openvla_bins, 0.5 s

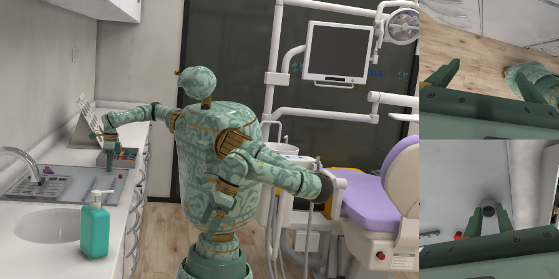R -454 121 2098, -8 98 20, -9 -20 98, 27. L -8 259 1359, -42 90 14, -13 -20 97, 110. Base. Camera 600, 9 -98 -19

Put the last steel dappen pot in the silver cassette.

139 73 161 128 128 128 1 128 128 128 128 128 128 255 128 128 128
